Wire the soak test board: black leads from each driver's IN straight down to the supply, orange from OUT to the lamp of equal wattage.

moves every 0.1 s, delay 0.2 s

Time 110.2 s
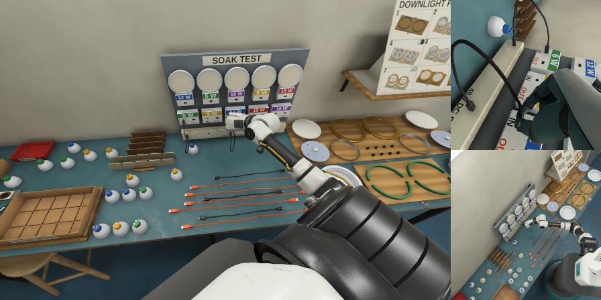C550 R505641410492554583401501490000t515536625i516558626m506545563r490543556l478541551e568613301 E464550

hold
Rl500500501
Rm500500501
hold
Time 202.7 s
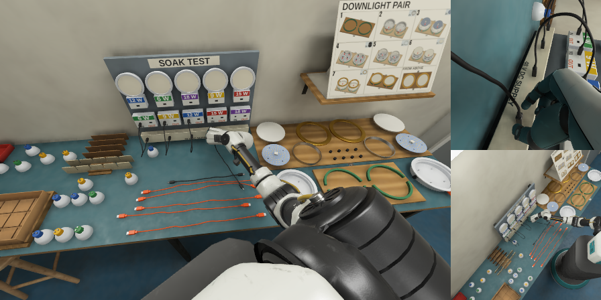C550 R483665411488556582401496489013t515527624i515566626m507543574r490540566l479539559e539623302 E464550

R503488483500501500500
R506485478500502500500
R511483473498507500500
R515483470497512500500
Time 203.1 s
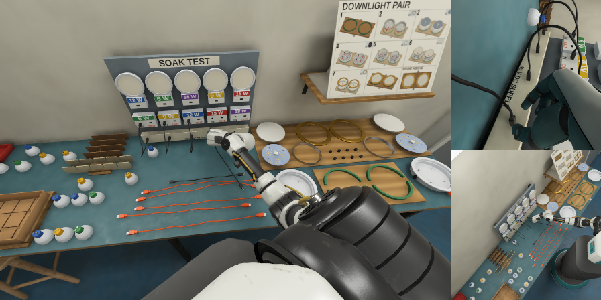C550 R484661405489556582401496490013t515527624i515566626m507543574r490540566l479539559e542625298 E464550

R516485473496515499500
R517489479496517499500
R517492484497519499500
R516495488497520499500
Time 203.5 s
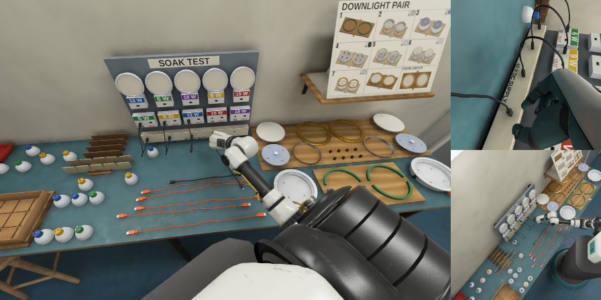C550 R491655394504560580400497507013t515527624i515566626m507543574r490540566l479539559e548628286 E464550

R515497490497519499500
R516498490498519498500
R516498491498519498500
R515498492498519499500
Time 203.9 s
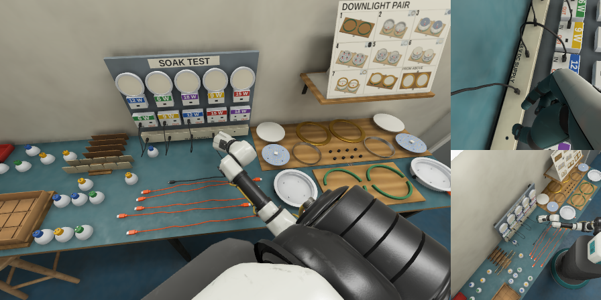C550 R499654389526564573406499534013t515527624i515566626m507543574r490540566l479539559e547631279 E464550

R515499493498519499500
R515500493499519498500
R515500493499519498500
R516501493499519499500
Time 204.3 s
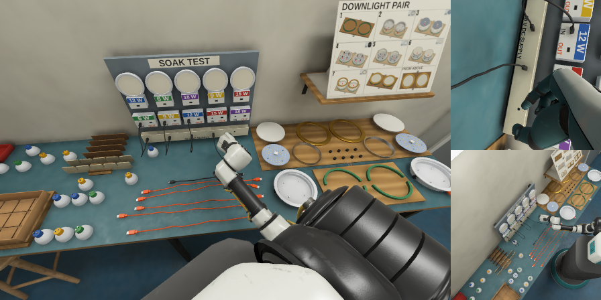C550 R507654386545565561419501559013t515527624i515566626m507543574r490540566l479539559e542633275 E464550

R516501493499520499500
R516501493499519498500
R515501493499519498500
R515502494500519498500
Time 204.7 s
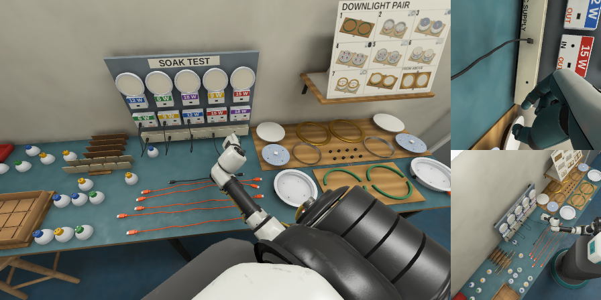C550 R515655382562565544439504579013t515527624i515566626m507543574r490540566l479539559e538633274 E464550

R515502494500519498500
R516502494500519498500
R516501494500519498500
R516502493500519498500
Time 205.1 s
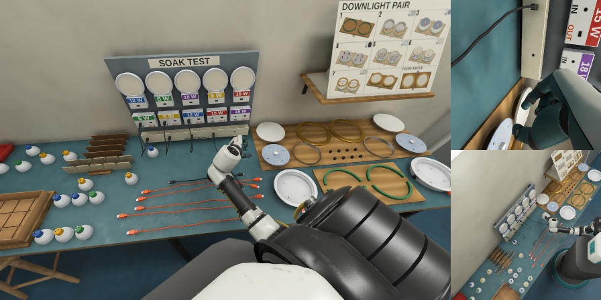C550 R522656379573564525463505593013t515527624i515566626m507543574r490540566l479539559e534633276 E464550

R515502493500518498500
R515502493500518498500
R516501494501519498500
R516502493501520498500
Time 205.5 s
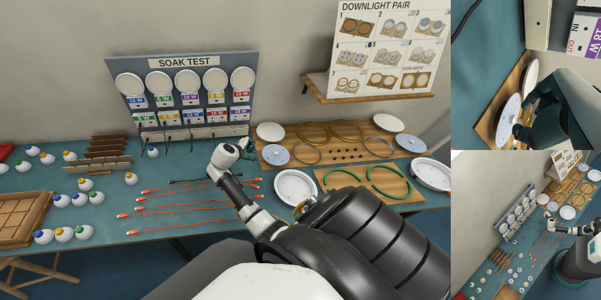C550 R529658375578562505490506599013t515527624i515566626m507543574r490540566l479539559e532632280 E464550

R516502493500519498500
R516502493500518498500
R516502494501518498500
R516502493501519498500
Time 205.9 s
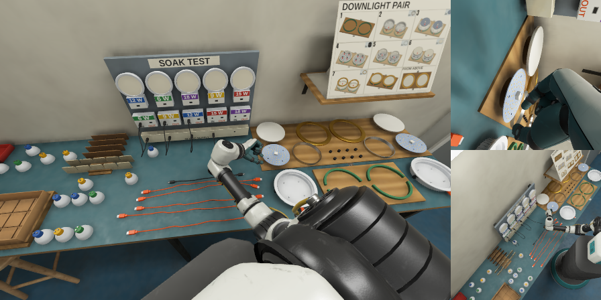C550 R536659372578560483518505598013t515527624i515566626m507543574r490540566l479539559e531631285 E464550

R516501493501519497500
R516501492500519497500
R515501493500518498500
R514501493501516498500
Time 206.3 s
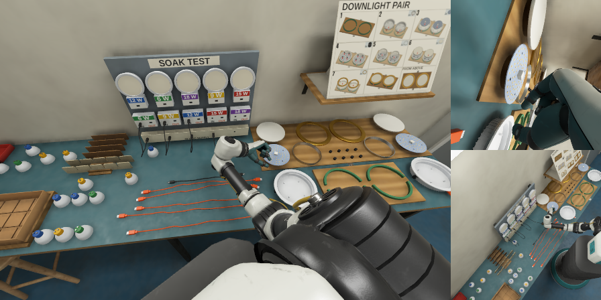C550 R543660368573558462544502590013t515527624i515566626m507543574r490540566l479539559e530629292 E464550

R511501494501513498500
R508500495500511499500
R504499497500506499500
hold
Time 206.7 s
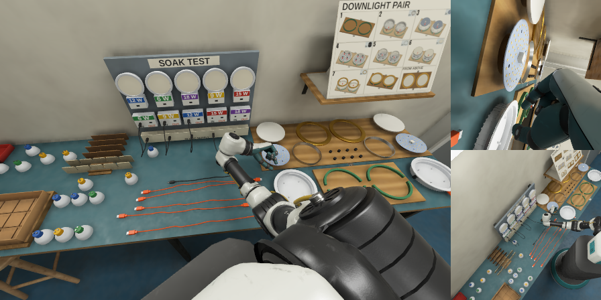C550 R548662365564556448563500578013t515527624i515566626m507543574r490540566l479539559e530626297 E464550

hold
hold
hold
B500501500
B502508500
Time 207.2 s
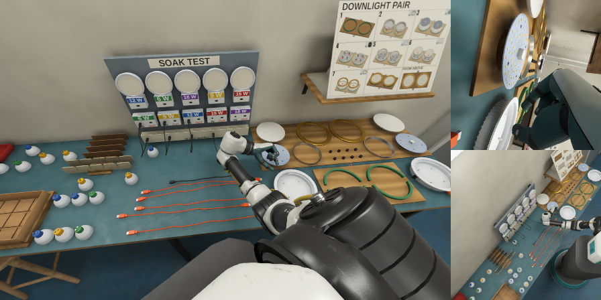C550 R549662365563556445566500575013t515527624i515566626m507543574r490540566l479539559e530626299 E464550

B506521500
R497497498 B510536499
B513547499
B515554500
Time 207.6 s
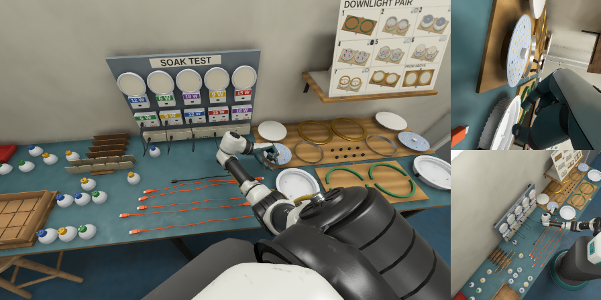C550 R547662364562556445566500575013t515527624i515566626m507543574r490540566l479539559e529625298 E464550

B515555500
B514550499
B511540499
B507526500
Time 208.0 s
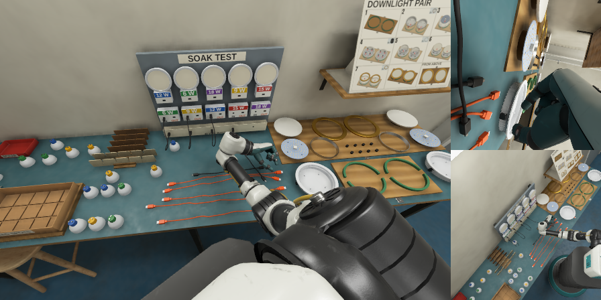C550 R549661365563555445566500575013t515527624i515566626m507543574r490540566l479539559e534626300 E464550

B503511500
hold
hold
hold
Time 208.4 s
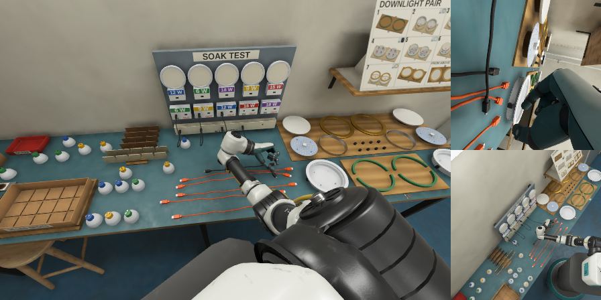C550 R551661365563555445566500575013t515527624i515566626m507543574r490540566l479539559e533626300 E464550

hold
hold
hold
hold
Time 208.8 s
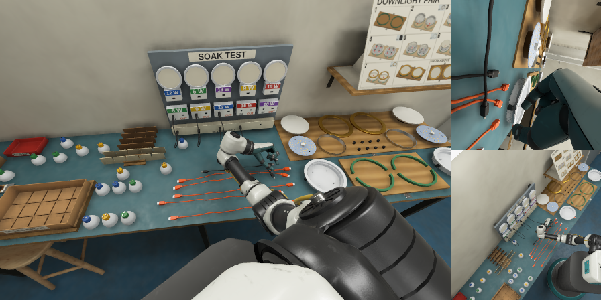C550 R549662365563556445566500575013t515527624i515566626m507543574r490540566l479539559e530625298 E464550

hold
hold
hold
R499498497
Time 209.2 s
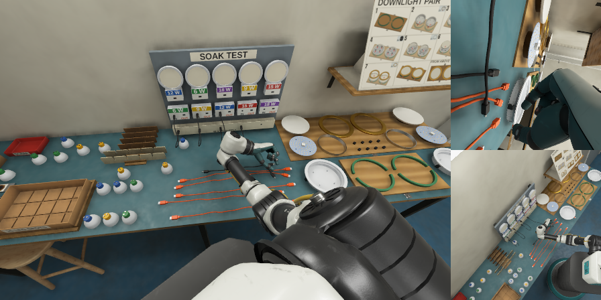C550 R549662365563556445566500575013t515527624i515566626m507543574r490540566l479539559e531625299 E464550

hold
R499498497
hold
hold
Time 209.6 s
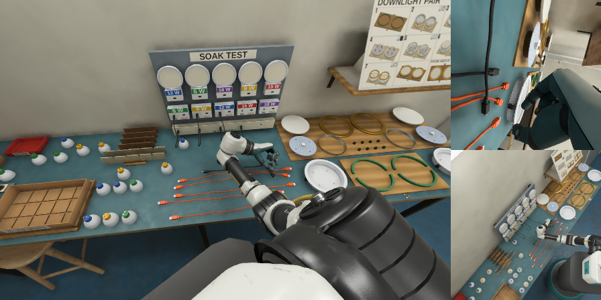C550 R549662364563556445566500575013t515527624i515566626m507543574r490540566l479539559e531626298 E464550

R500499499
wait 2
R503508494t500499500i500502500
R506519489
R507527488i500501500
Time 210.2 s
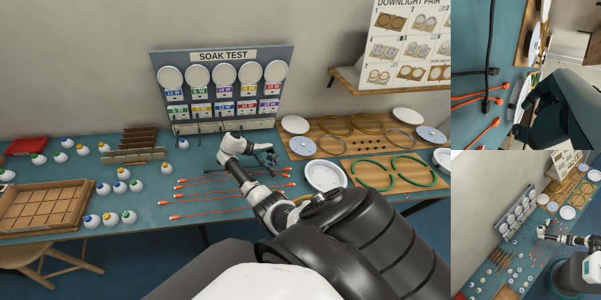C550 R549662364563556445566500575013t515527624i515566626m507543574r490540566l479539559e531626298 E464550

R505528490
R503525493
R501517497501500501500
R499507500
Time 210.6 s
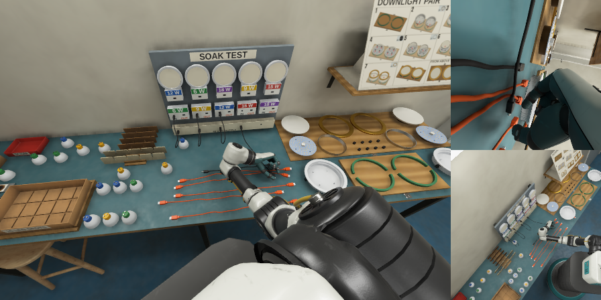C550 R552674360563555445566500575014t515526624i515568626m507543574r490540566l479539559e531627295 E464550

R498501501
R497501503500500500500
R495500507t502500500
R493500509
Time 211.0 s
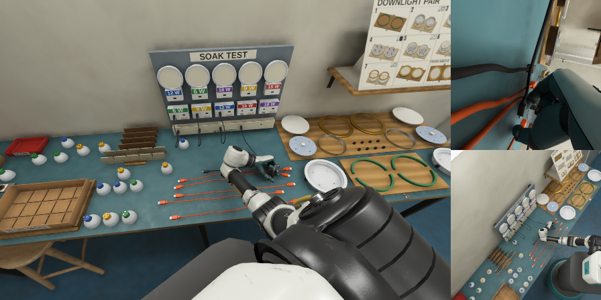C550 R552677360562556446566499575014t514526624i515567625m507543574r490540566l479539559e530627295 E464550

R493500509
R495500506t503500500i501501500
hold
Rt503500500
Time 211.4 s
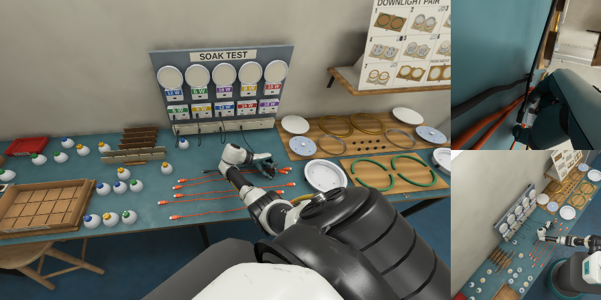C550 R550677364563556445566499575015t514526624i515568625m507543574r490540566l479539559e527626299 E464550

hold
Rt503505500i501496500
Rt502505500
Rt501505500i500495500
Rt501505500i501494500
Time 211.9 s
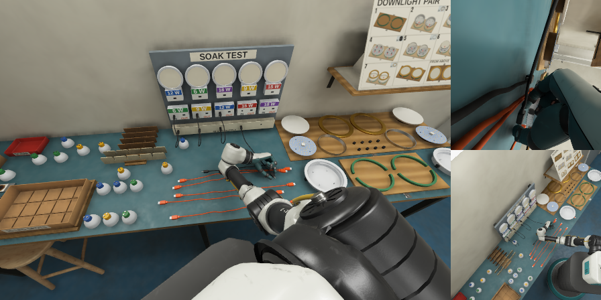C550 R550677364563556445566499575015t514526624i515568625m507543574r490540566l479539559e527625299 E464550

Rt501505500i501493500
Rt501505500i501492499
Rt501505500i501490499
Rt501505500i502489499
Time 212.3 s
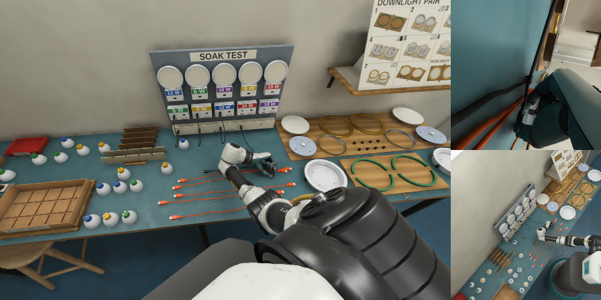C550 R550677364563556446566499575008t514531625i515566627m507543574r490540566l479539559e527625299 E464550

Rt501505500
Rt501505500i502488499
Rt501502500
Rt501507498i502486496m500500499r500500499
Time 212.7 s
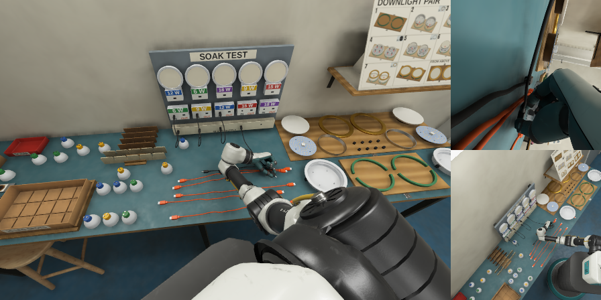C550 R550677364563556446566499575001t514536625i515562627m507543574r490540566l479539559e527625299 E464550

Rt502513495i504481493m500500497r500500497l500501498
Rt502518493i504477491l501500497
R499499498i504477491m500500497r500500497l501501497
R498489499499499501500t502518493i504476491m500500497r500500497l501501498
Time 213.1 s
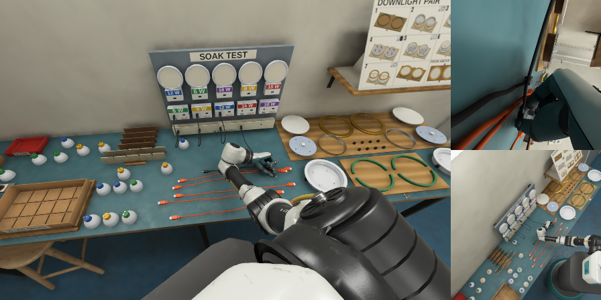C550 R550677364563556446566499575000t515538625i515560627m507543573r490540565l479539559e527625299 E464550

R498478502499496501500m500500497r500500497l500500498
R497471507499491501500t502516494i501481493m500500497r500500497l500500498
R495473510499486501500t506510497i495488495m500500497r500500497l500500498
R493476512499483502500t510508498i496490496m500500497l500501498
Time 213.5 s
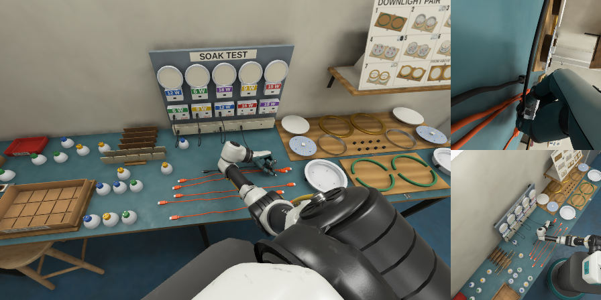C550 R550673365564556447564500577000t512538624i523556627m507543569r490540561l479540555e528626298 E464550

R492479513499481502500t510511497i501490497m500500497r500501498l500501498
R492482513498481502500t505512496i501490497
R493484513498481502500m500501498r499501499l500501499
R493485513499481502500
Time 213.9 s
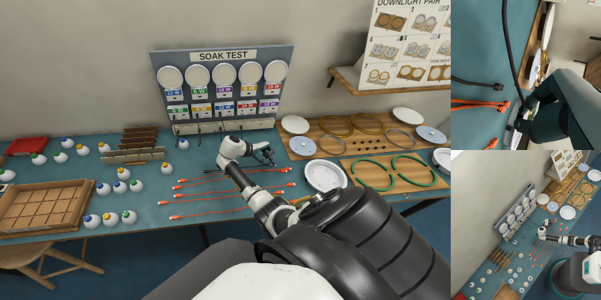C550 R547663371573557462544503590000t516535625i516557627m507544566r491540558l479541553e532628294 E464550

R492486514499481502500t500512497r499502499
R492487513499481502500
R492488513499480502500
R492489513499480502500
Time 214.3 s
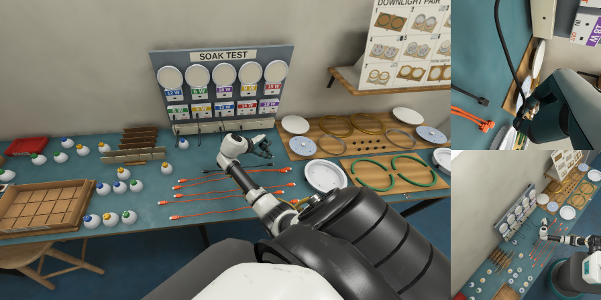C550 R545657378579559482518506598000t517536625i516558627m507545564r490541557l478542552e536629291 E464550

R492489514499481502500t501513496i502488497
R492490513499481502500t501512496i502489497
R491490513499481502500i502487496
R491491513500481502500t501514495i502485495
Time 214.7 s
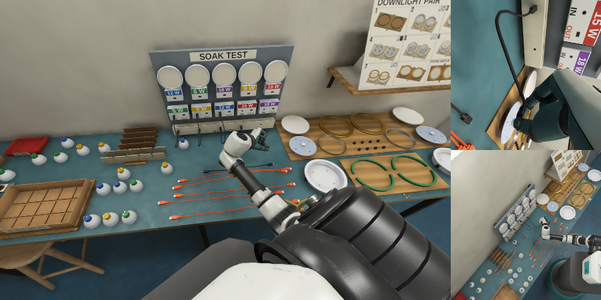C550 R541653385579561504489508599000t516536625i516559627m507545564r490542557l478542552e542629289 E464550

R491491514500481502500t501512496i502488496
R491492514499481502500t501514495i502487495m500500499r500501499l500500499
R491492513499481501500t501513496i502488496
R491492513500480501500t501514495i502486495
